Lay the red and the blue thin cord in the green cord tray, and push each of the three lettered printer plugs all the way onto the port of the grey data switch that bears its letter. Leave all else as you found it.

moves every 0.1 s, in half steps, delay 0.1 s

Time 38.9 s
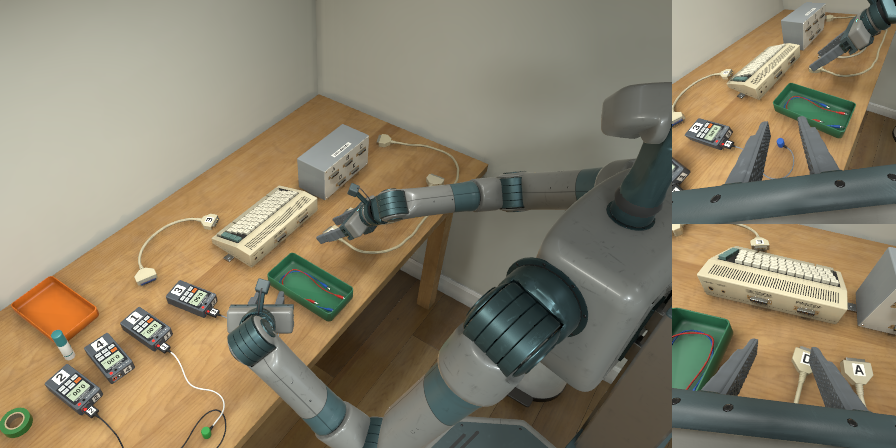C544 R493780526442571541557500582075e614729522 L460750442500558582600500500041e519766361

R536508534499526499500e491454528
R521502519e493476513
Re496490504
R506498503
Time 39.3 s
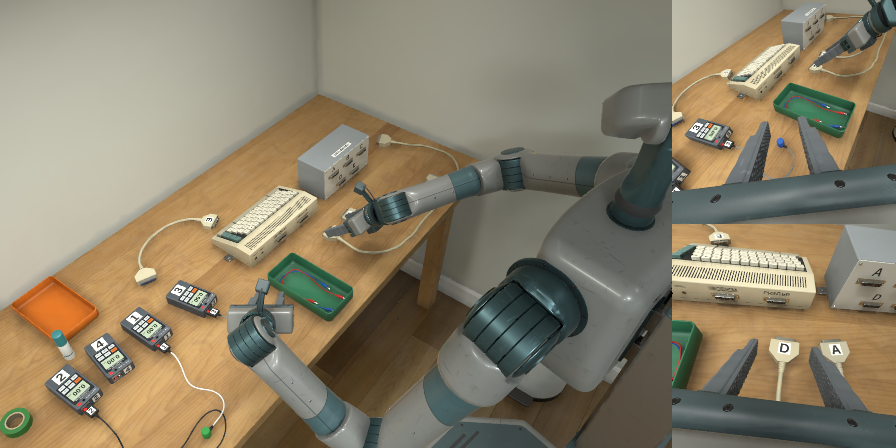C544 R499781532448571548568500573075e614723526 L460750442500558582600500500041e519766361

hold
hold
hold
R494518506500500500495e489500494
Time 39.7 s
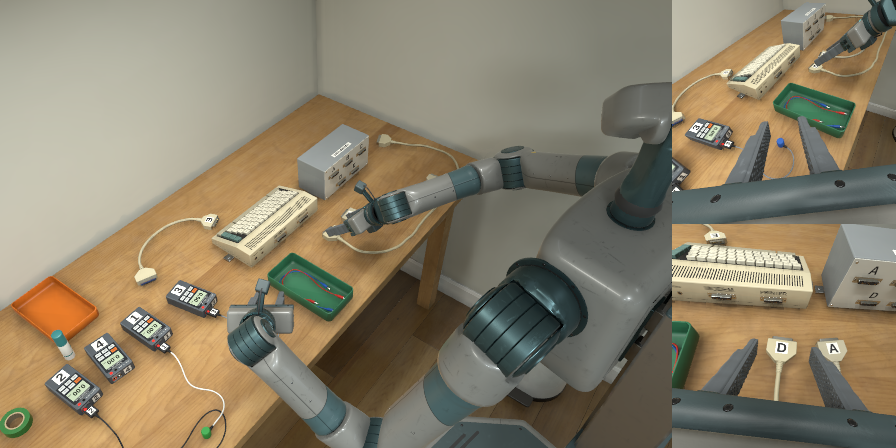C544 R499781532449571548569500573075e614723526 L460750442500558582600500500041e519766361

R484538513500500500493e480498491
R480550517e475498488
R479548518e475500488
R483540517e478502488
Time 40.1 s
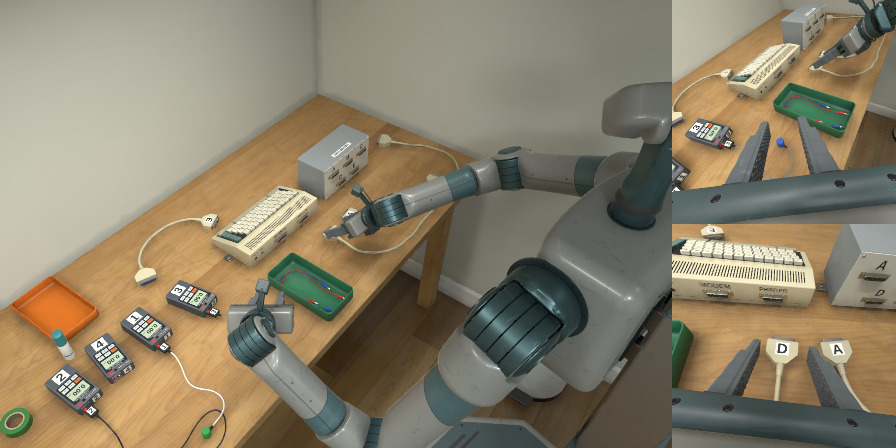C544 R496787534449571548569500573068e611723524 L460750442500558582600500500041e519766361

R487534515e480502488
R491520511
R496510504
hold
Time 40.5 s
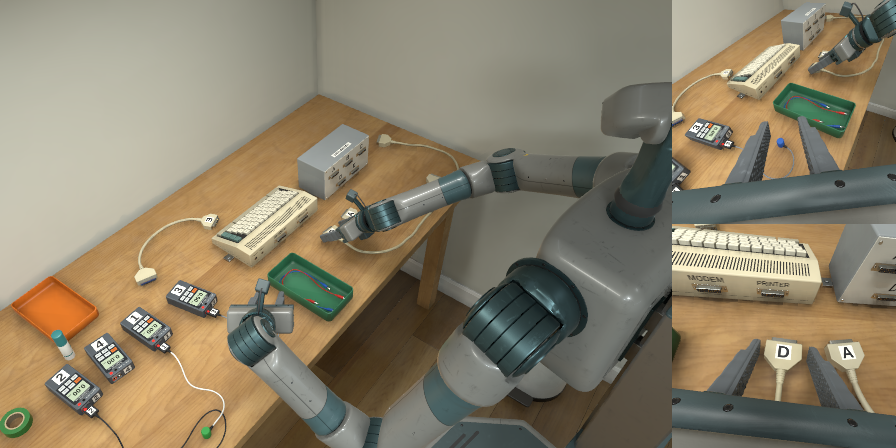C544 R494793537449571548569500573068e608723523 L460750442500558582600500500041e519766361

R503498500500500500460
R503498500500500500460
R503498500500500500460
R503498500500500500490
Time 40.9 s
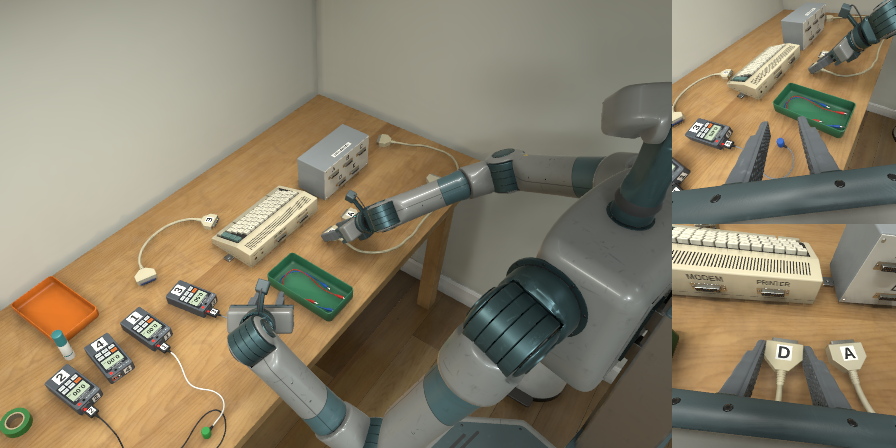C544 R494793537449571548569500573053e608723523 L460750442500558582600500500041e519766361

R503498500500500500490
R503498500500500500490
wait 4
R504474504
R505450514
R514428543500498500500
R522422571500496500500
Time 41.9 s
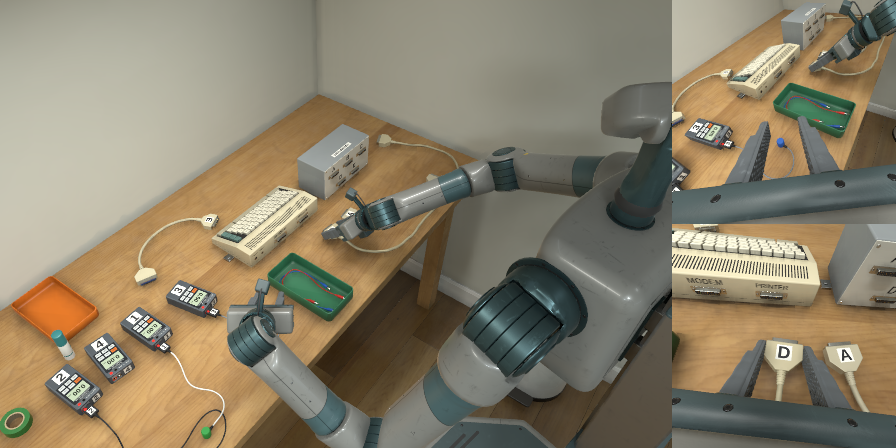C544 R494789538449571548569500573053e610720526 L460750442500558582600500500041e519766361

R532428599499494501500e549440556
R541442614499492501500e556442555
R552474620500490500500e564456546
R561504617500490500500e565474535
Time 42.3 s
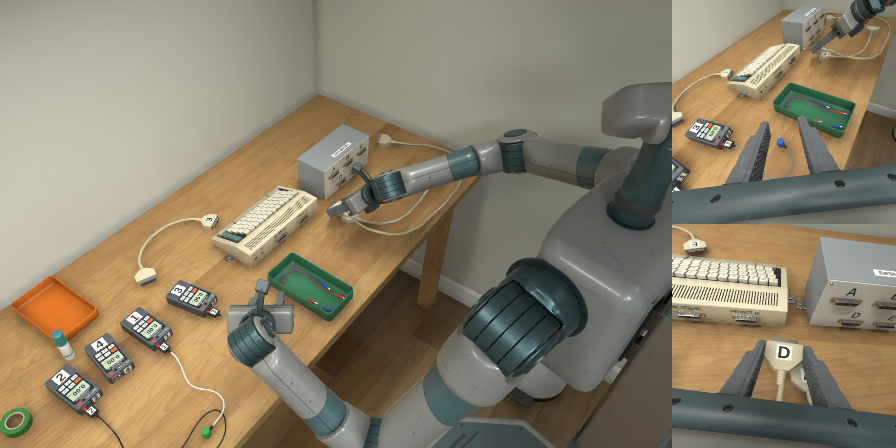C544 R499778554447571546566500575053e619711535 L460750442500558582600500500041e519766361

R565532610501490501500e562492524
R562550601501492501500e549502513
R543550590500494500500
R519540579500496500500
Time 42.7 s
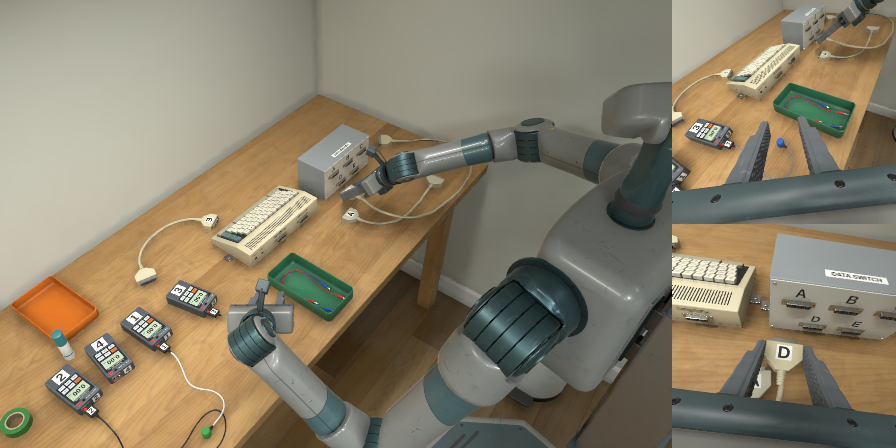C544 R509784573445571543562500578053e628710538 L460750442500558582600500500041e519766361

R495524564
R484512549
R484504529
hold
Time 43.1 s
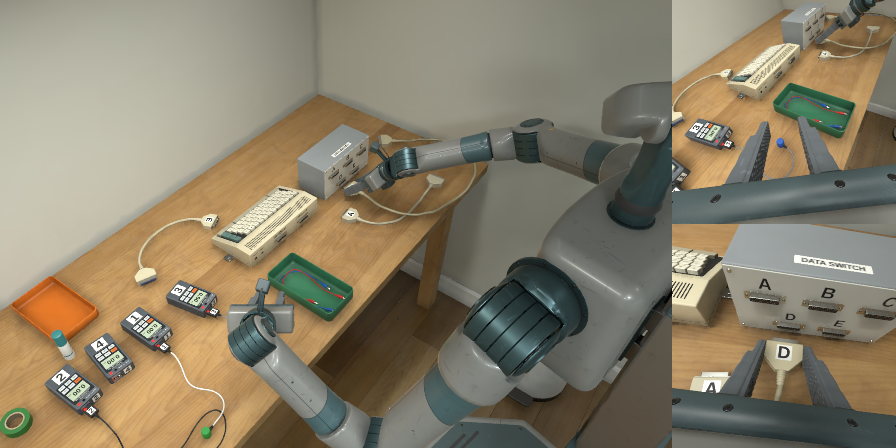C544 R509788584444571542561500579053e623710537 L460750442500558582600500500041e519766361

hold
hold
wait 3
R503498497500498500500
hold
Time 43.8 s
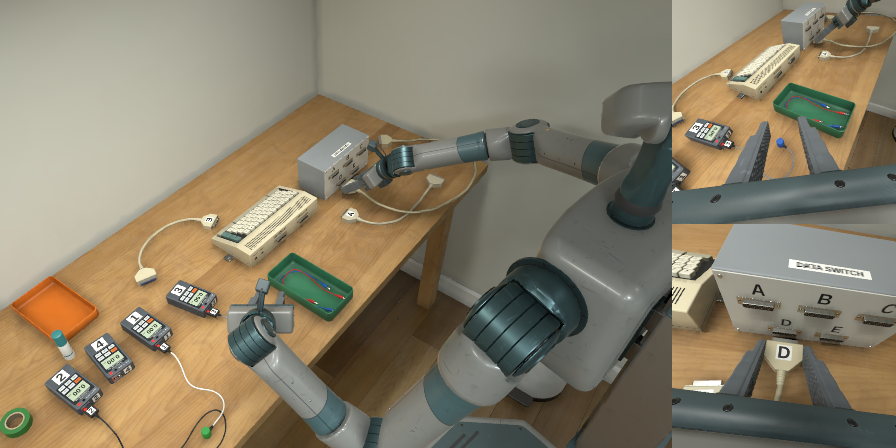C544 R508789585444571543561500579053e623710536 L460750442500558582600500500041e519766361

hold
hold
R499496499
R494494500500498500500
hold
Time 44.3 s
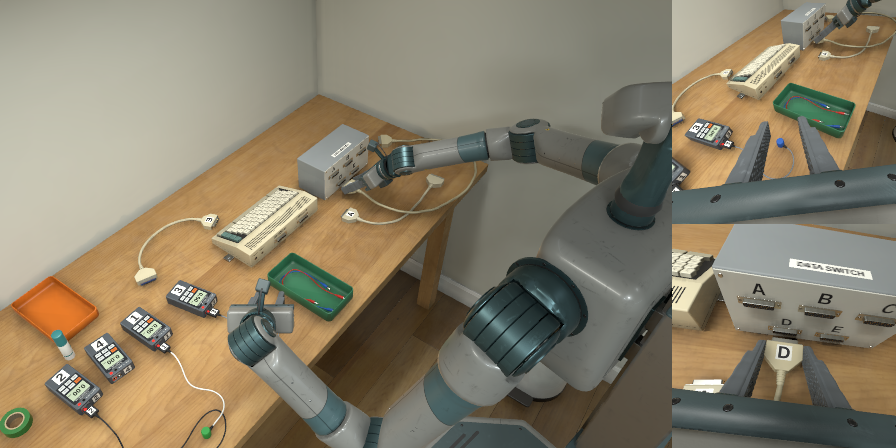C544 R508789585444571542561500580053e622709536 L460750442500558582600500500041e519766361

R497494500
hold
hold
hold
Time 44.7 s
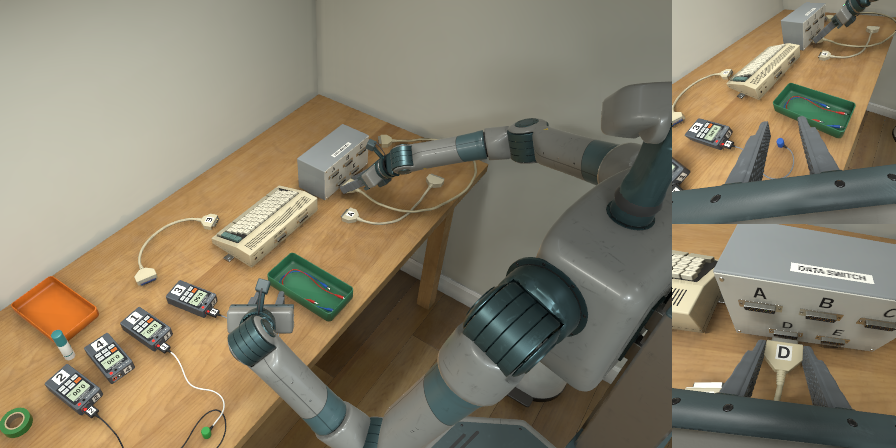C544 R507788585444571542560500580053e622709536 L460750442500558582600500500041e519766361

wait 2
R500498500
R496498501
R493498504
R490496507501500501500
R487496510
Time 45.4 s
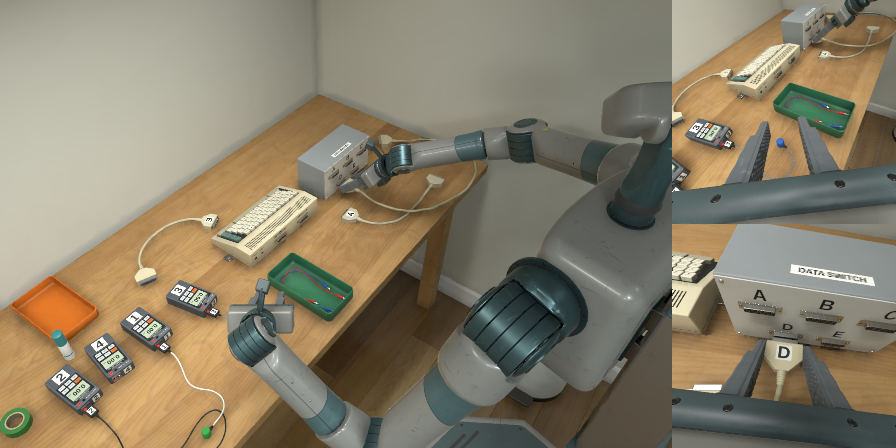C544 R506788586444571542560500580053e620709536 L460750442500558582600500500041e519766361

R486498511503500503500
R480498514
R477498517504500504500
R477498519
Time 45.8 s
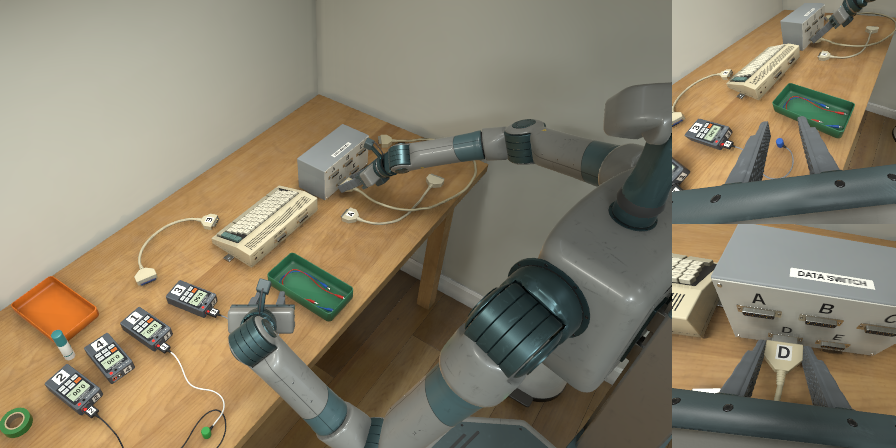C544 R505788586444571542560500580053e618709535 L460749442500558582600500500041e519766361

R477498519
R484498513
R497498503503500503500
R504498499501500501500
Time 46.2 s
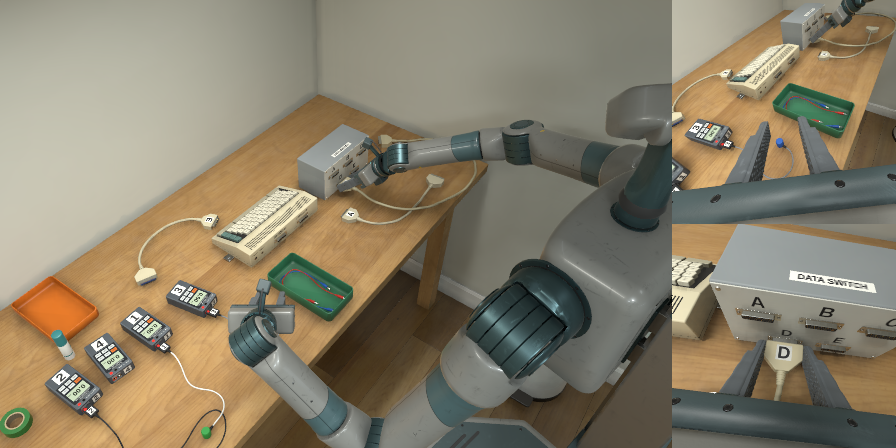C544 R504788587444571542560500580053e618709535 L460750442500558582600500500041e519766361

R509498494500500500500
R509498492
hold
hold
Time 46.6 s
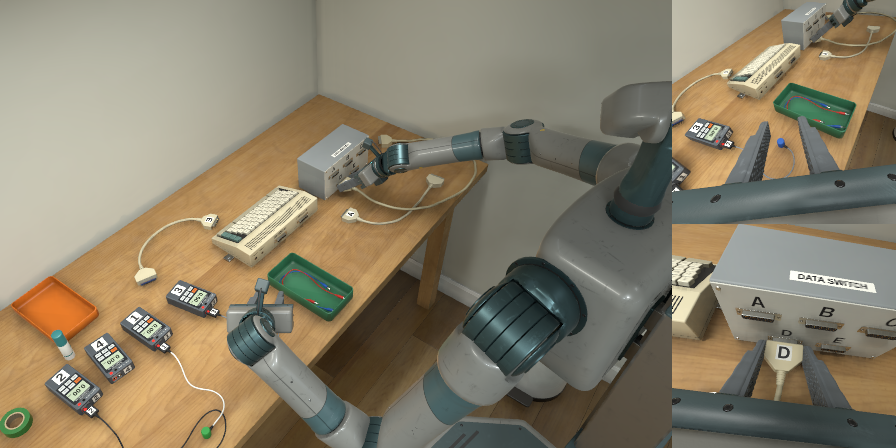C544 R504788587444571542560500580053e619709536 L460750442500558582600500500041e519766361

hold
hold
R503496497500500500500
hold
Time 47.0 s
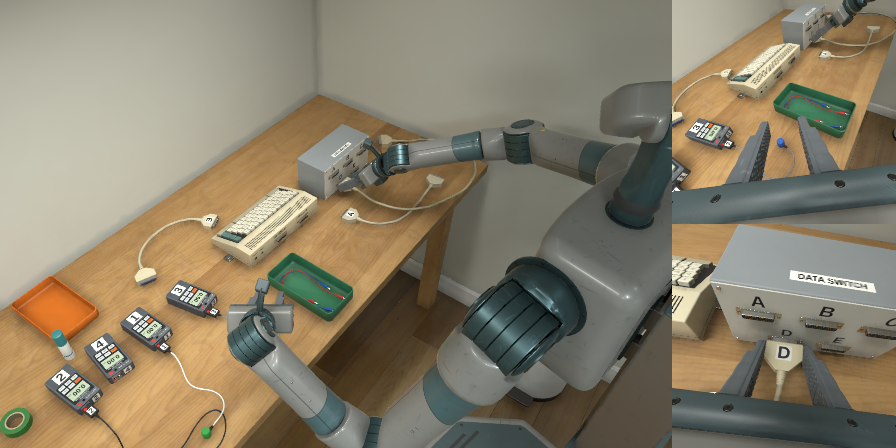C544 R504788587444571543560500580053e619710535 L460750442500558582600500500041e519766361

hold
hold
R501496499
hold
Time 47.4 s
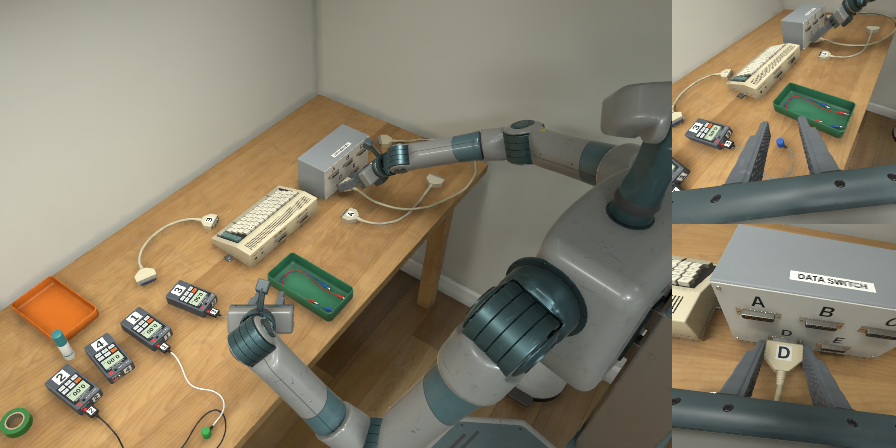C544 R504788587444571543560500580053e619710535 L460750442500558582600500500041e519766361

hold
hold
R503498497500500500510
R503498497501500501507
hold
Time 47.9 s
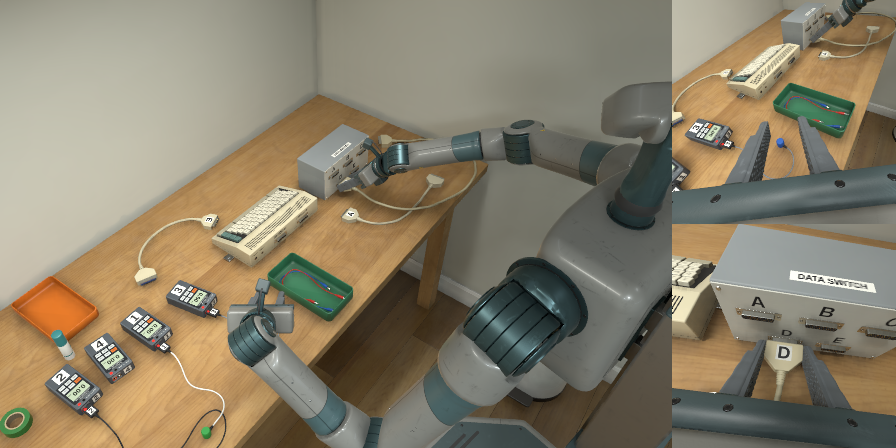C544 R504788587444571543560500580063e619709535 L460750442500558582600500500041e519766361

R513488493500500500500
R526472483499500499500
R534460464
R536458437499496499507
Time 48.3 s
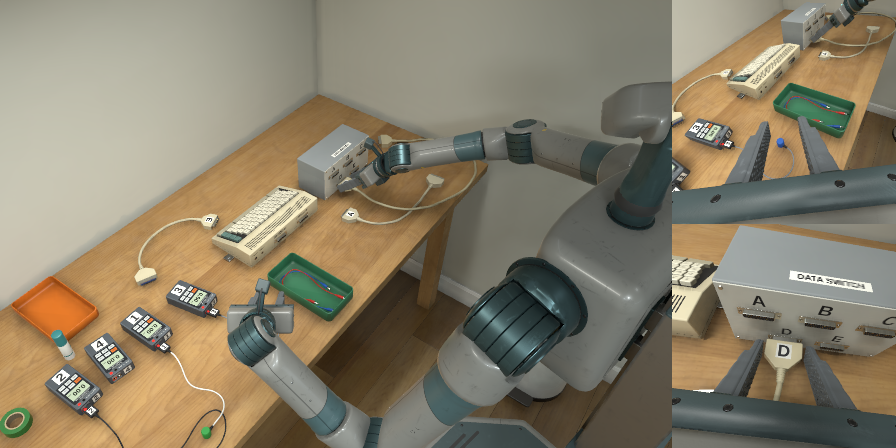C544 R507786585444571543560500580060e624708537 L460750442500558582600500500041e519766361

R532470410499492501500
R528484389500488500507e548504509
R522494379500486500500
R517498380500486500500
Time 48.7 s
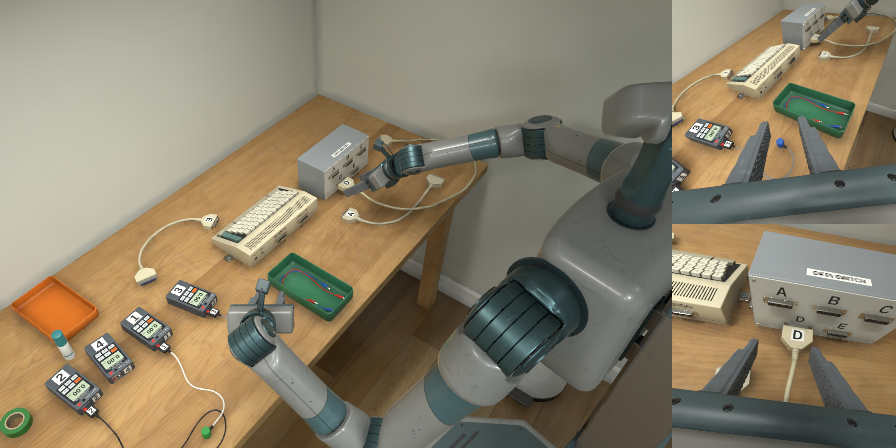C544 R512781570442571540557500582074e633709539 L460750442500558582600500500041e519766361

R516500398499488499500
R512502421499490499500
R508500451
R505500473499496501503
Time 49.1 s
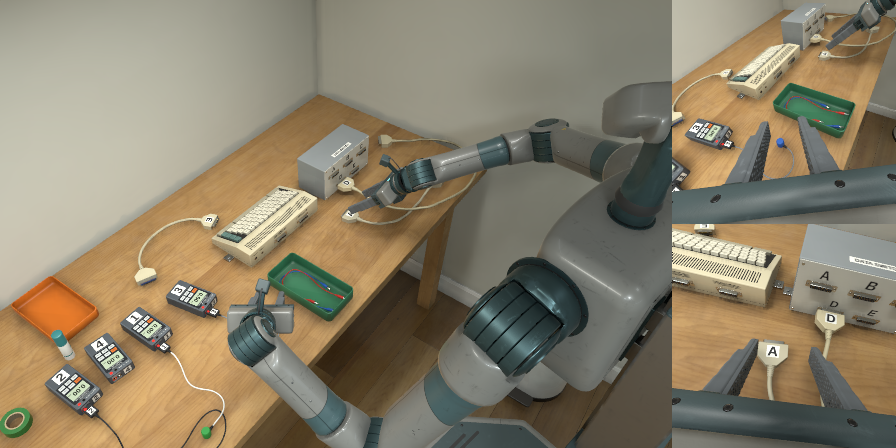C544 R514781555440571536552500586074e636711539 L460750442500558582600500500041e519766361

hold
hold
hold
hold
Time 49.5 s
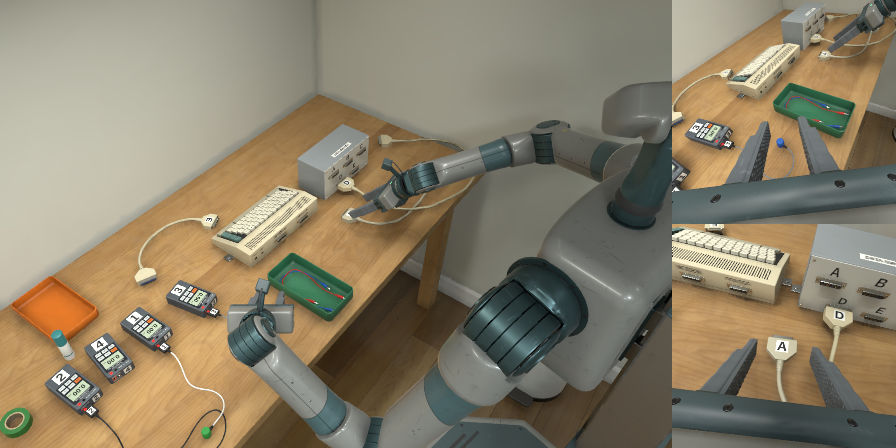C544 R514781552439571535550501587077e637712539 L460750442500558582600500500041e519766361

hold
hold
hold
R501496499
R500496500
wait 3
R491518503500500500493
R481536510500500500491e469514488
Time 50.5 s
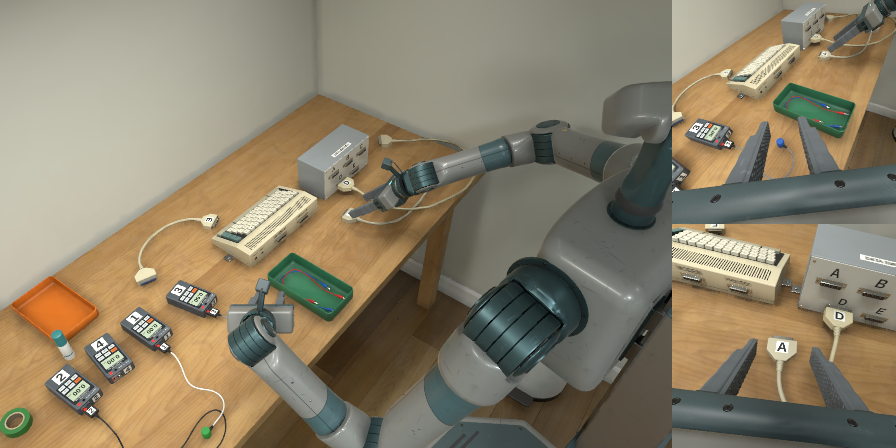C544 R514781552439571535550501587073e637712538 L460750442500558582600500500041e519766361

R476550512e462520484
R474548514
R476542512
R480534511
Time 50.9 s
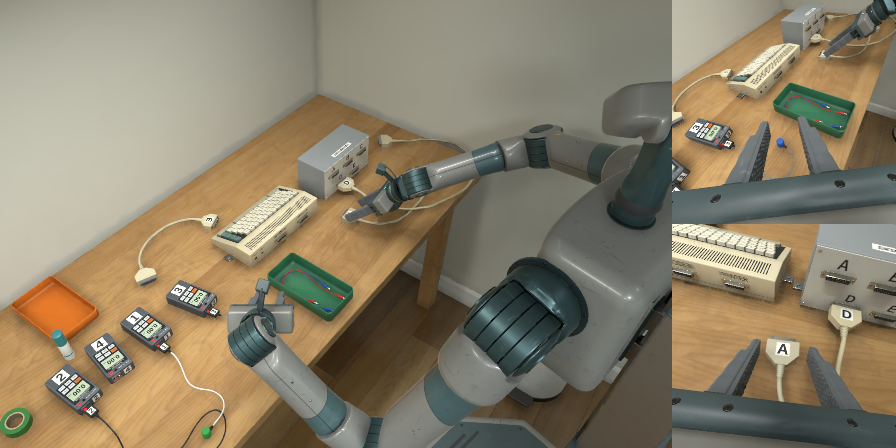C544 R510789555439571535550501587068e631715536 L460750442500558582600500500041e519766361

R487520507
hold
hold
R501498499500500500460
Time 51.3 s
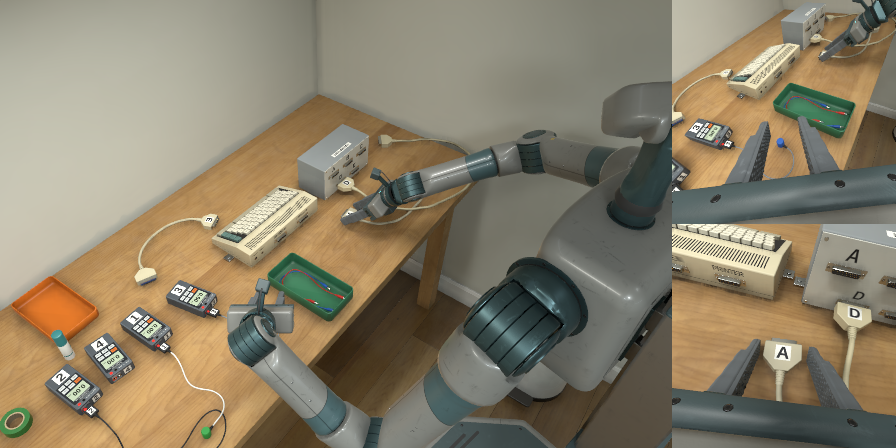C544 R507793556439571535550501587068e629717535 L460750442500558582600500500041e519766361

R501498499500500500460
R501498499501500499460
R501498499500500500490
R501498499500500500490
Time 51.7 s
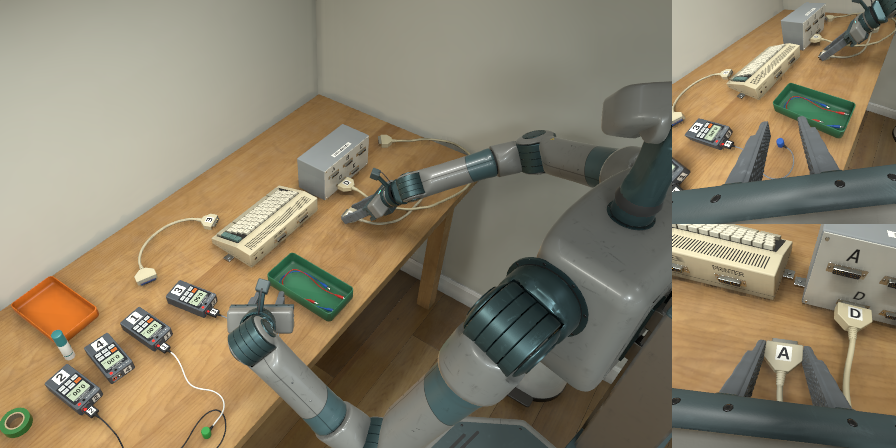C544 R507793556439571535550500587053e629717534 L460750442500558582600500500041e519766361

R503498500500500500490
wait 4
R501480501
R503458509500502500500
R502434528500508500500e501462518
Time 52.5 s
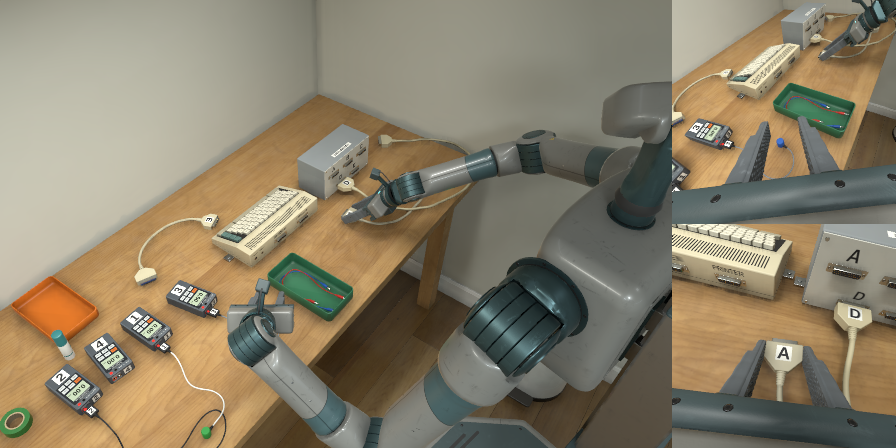C544 R507792556439571535550500587053e629716535 L460750442500558582600500500041e519766361

R504422550500512500500e498454521
R503422569500516500500e490450521
R500430578500516500500
R490448573500514500500
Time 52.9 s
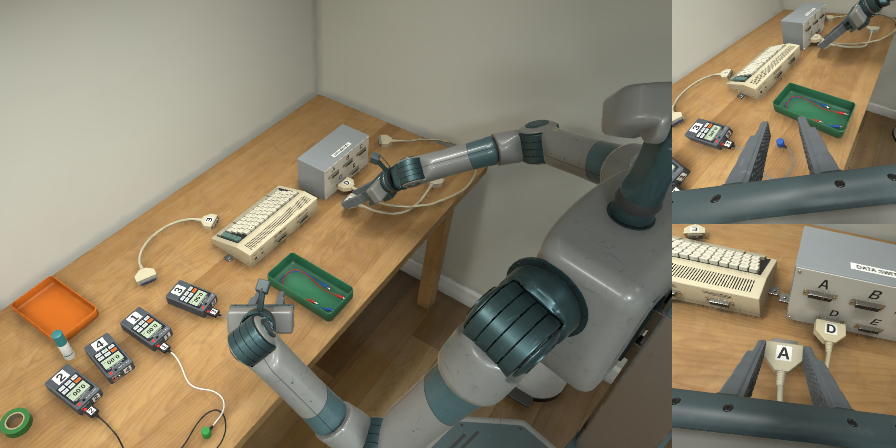C544 R507780565442571539556500583053e629708539 L460750442500558582600500500041e519766361

R479466565
R472480549503506500500
R473492538
R481496521
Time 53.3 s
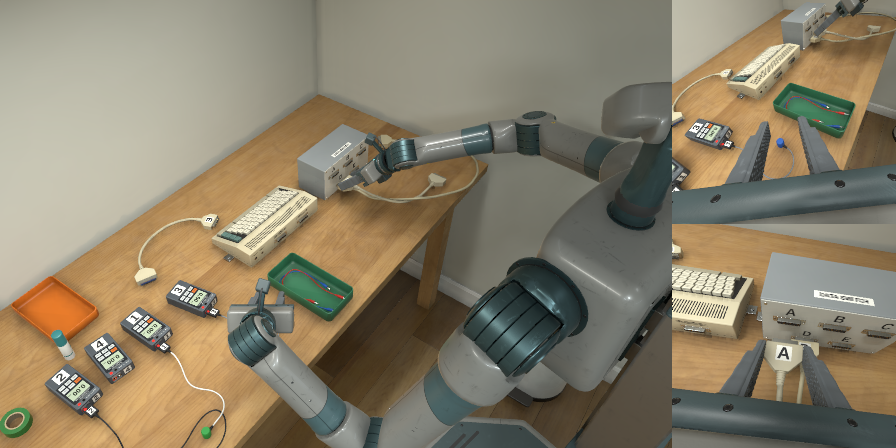C544 R504775575444571542560500580053e623705538 L460750442500558582600500500041e519766361

R491496511
hold
hold
hold
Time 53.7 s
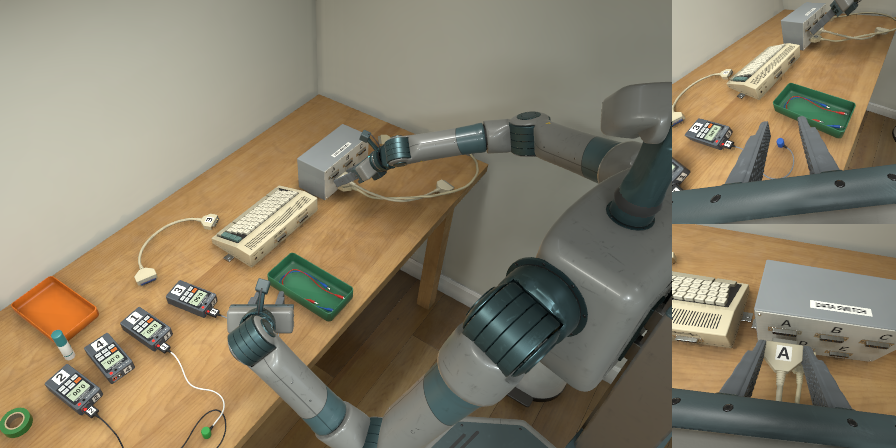C544 R502775578444571543561500579053e622705538 L460750442500558582600500500041e519766361

hold
R494496500497498500500
R489494503
R486492505
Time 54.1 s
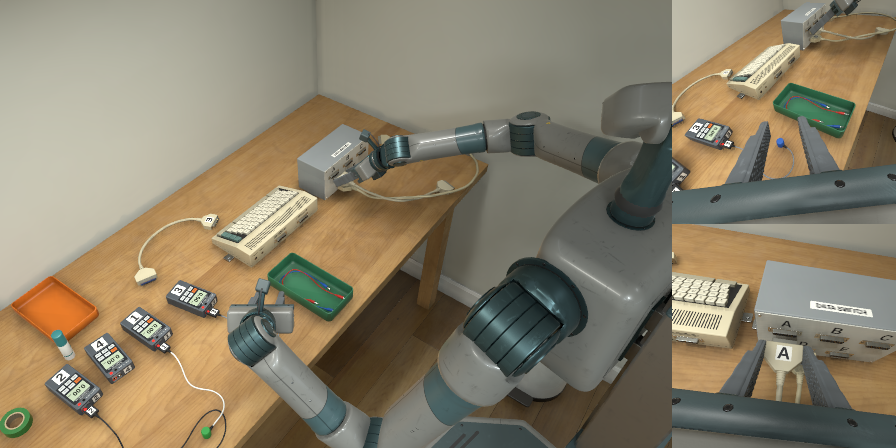C544 R501774578444571542560500580053e621705538 L460750442500558582600500500041e519766361

R487496507
R487496510501498501500
R486498511503498503500
R481498515
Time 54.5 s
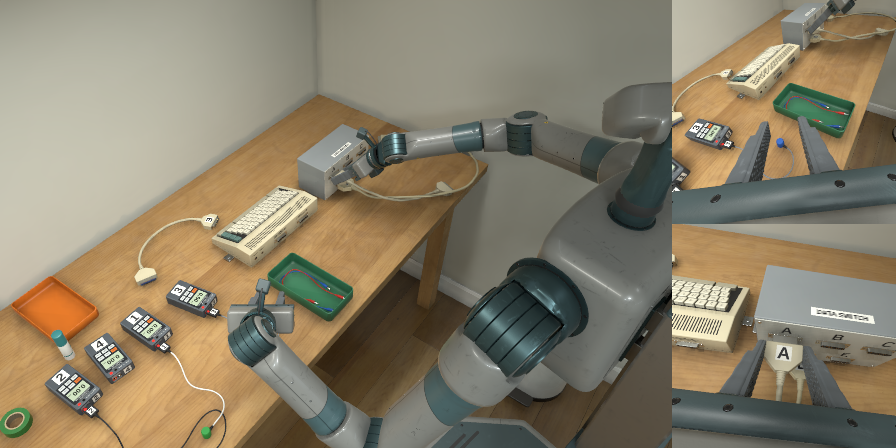C544 R500774579444572541560501580053e619704537 L460749442500558582600500500041e519766361

R476498518504500504500
R474498519
hold
R486498511
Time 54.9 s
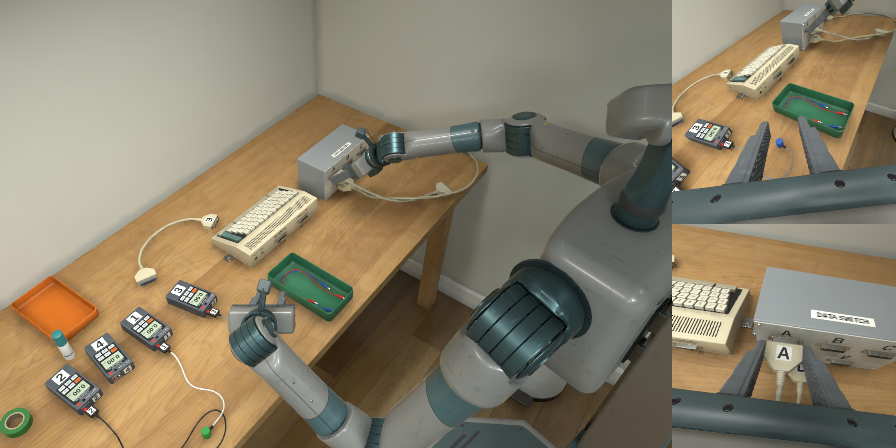C544 R499774580444572542560500580053e617704536 L460749442500558582600500500041e519766361

R496498504503500503500
R504498499501500501500e507496504
R509498494
R507498493
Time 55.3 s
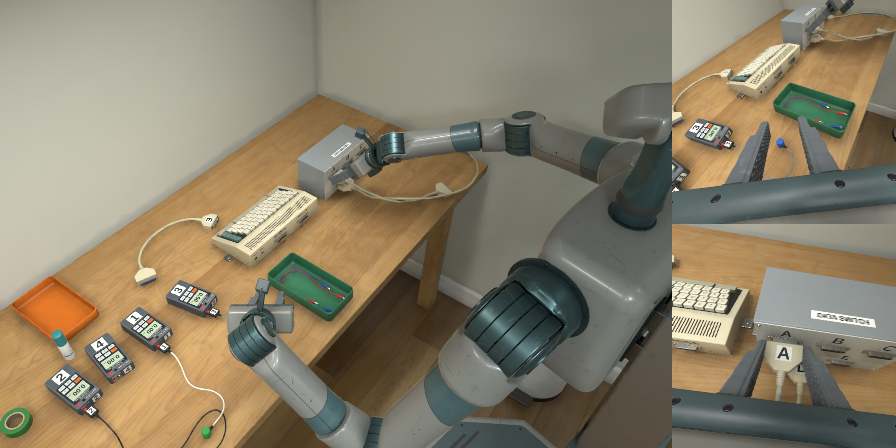C544 R499774580444572542560500580053e618704537 L460750442500558582600500500041e519766361

R507498493500500500500
hold
hold
hold
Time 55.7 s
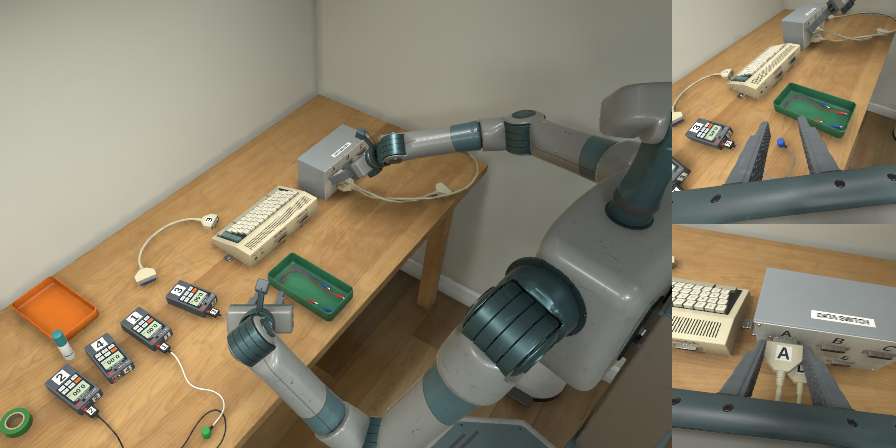C544 R499774580444571542560500580053e619704538 L460750442500558582600500500041e519766361

hold
R503496497500500500500
hold
hold
hold
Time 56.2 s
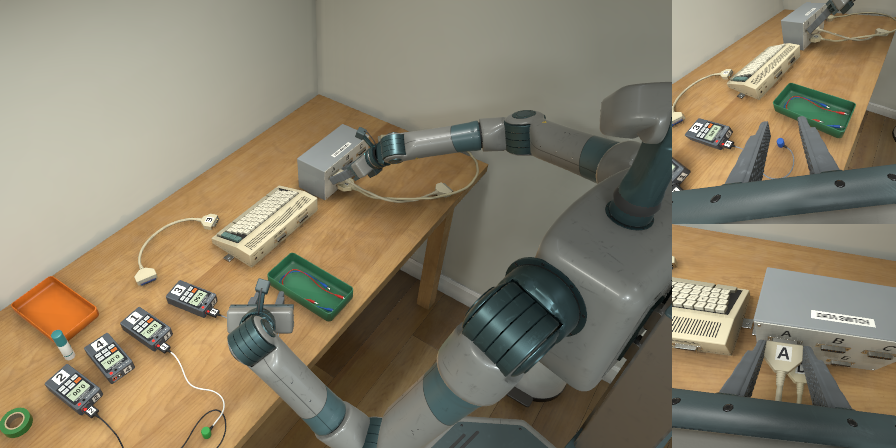C544 R499774580444571542560500580053e618704537 L460750442500558582600500500041e519766361

R501496499
hold
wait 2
R504496499500500500510
R503498500500500500507
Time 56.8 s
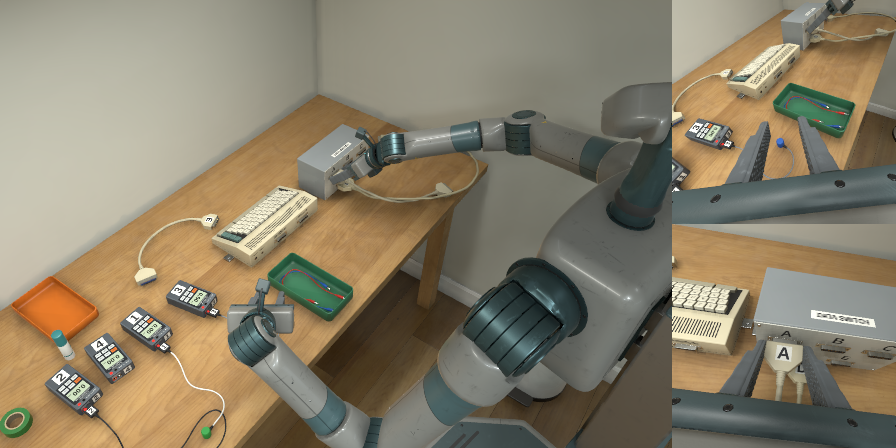C544 R499774580444571542560500580055e618704537 L460750442500558582600500500041e519766361

hold
R511490492
R524472482
R536462468494500494500
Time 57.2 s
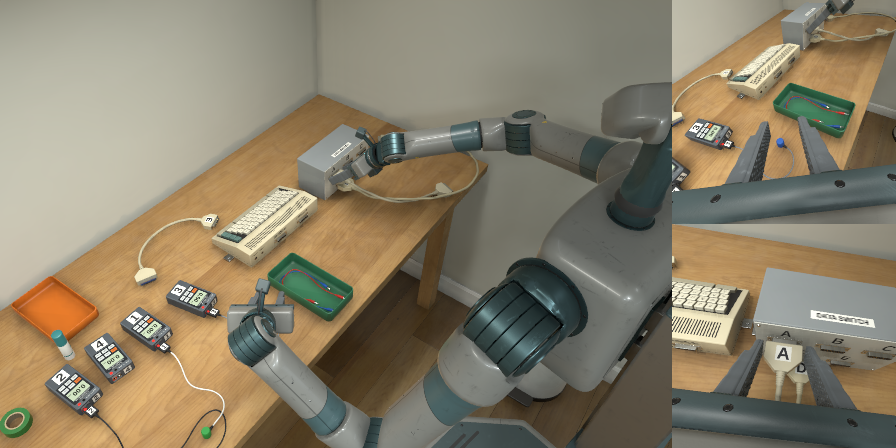C544 R499773579444571542560500580060e620703538 L460750442500558582600500500041e519766361

R540462452489496486500
R536476443483494474500
R532492435479492467504
R529502433478492463500
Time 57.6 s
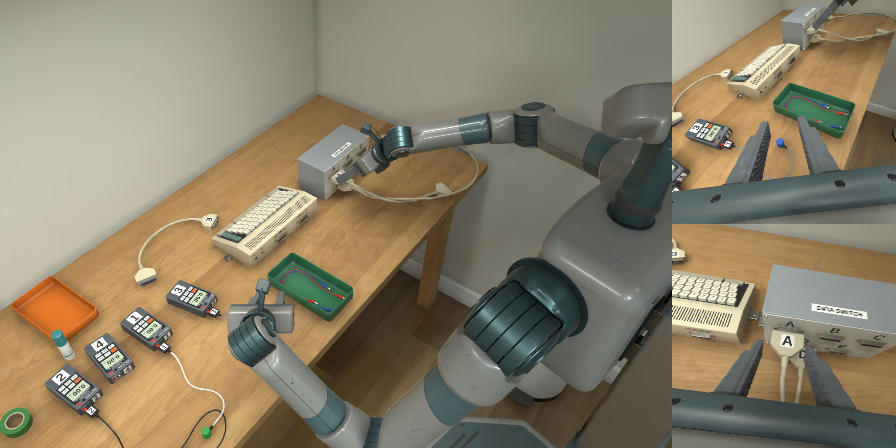C544 R505768572450578536559500581060e622697541 L460750442500558582600500500041e519766361

R529506430477492461508
R526506430477492461500
R528506428475492460504e444470485
R528504431475492460500
